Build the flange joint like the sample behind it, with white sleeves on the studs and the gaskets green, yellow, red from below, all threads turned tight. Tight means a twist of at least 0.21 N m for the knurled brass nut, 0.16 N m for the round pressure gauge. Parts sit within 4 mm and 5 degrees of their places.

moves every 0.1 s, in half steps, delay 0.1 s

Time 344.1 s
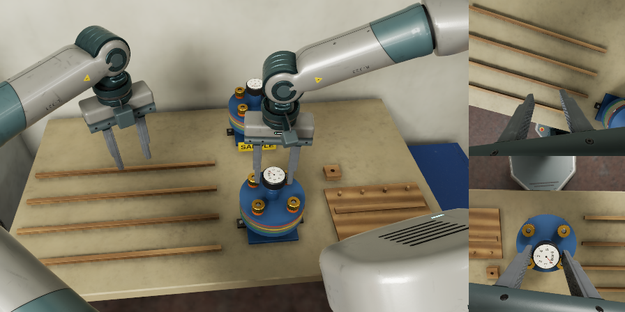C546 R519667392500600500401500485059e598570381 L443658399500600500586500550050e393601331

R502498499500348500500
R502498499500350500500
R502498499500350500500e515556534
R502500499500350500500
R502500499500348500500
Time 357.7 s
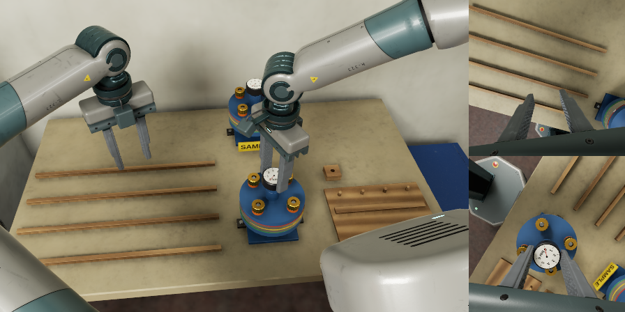C546 R519668393500600500449500586051e591559371 L443658399500600500587500550050e393601331

R501498498500502500511
hold
R502496499
R504476499
R508454500
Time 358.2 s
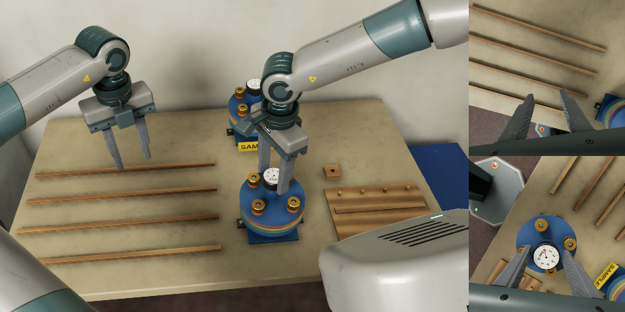C546 R519668393500600500450500587062e591559371 L443658399500600500586500550050e393601331

R527428506
R550418513
R582430525500498500500
R609454533
R628478541e616516502
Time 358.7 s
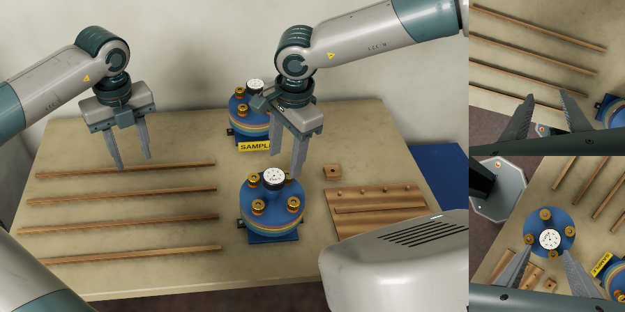C546 R528655396500600500449500586062e603555368 L443658399500600500587500550050e393601331

R635492544e625534509
R635498544e633552516
R635502544e633562516
R633504543501498498500e626564512
R626510539e618572511
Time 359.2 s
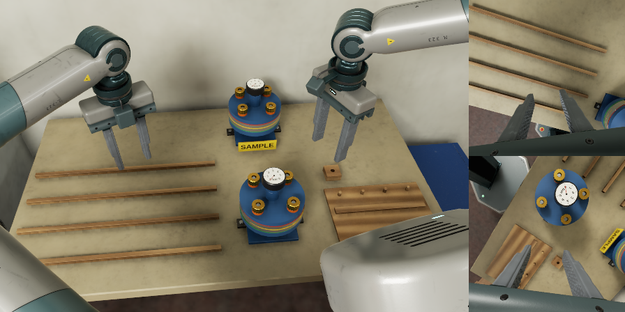C546 R553654405499600500449500586062e628563369 L443658399500600500586500550050e393601331

R603516532e594564508
R577522522
R546518514
hold
R508504500
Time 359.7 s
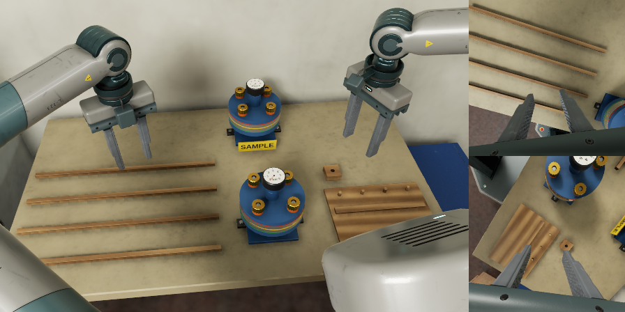C546 R568658409500600500448500586062e641572370 L444658399500600500587500550050e393601331

hold
hold
hold
hold
hold
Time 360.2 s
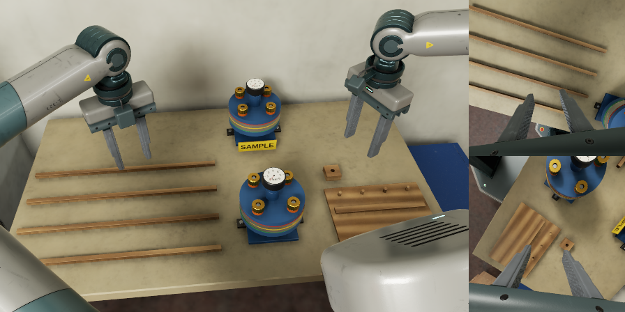C546 R568658409500600500448500586062e641572370 L443658399500600500587500550050e393601331

hold
hold
hold
hold
hold
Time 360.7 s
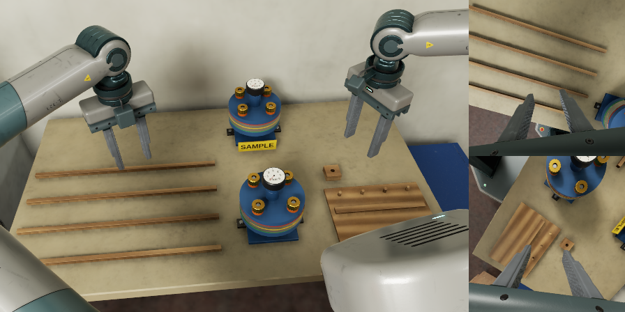C546 R568658409500600500448500586062e641572370 L443658399500600500587500550050e393601331

done
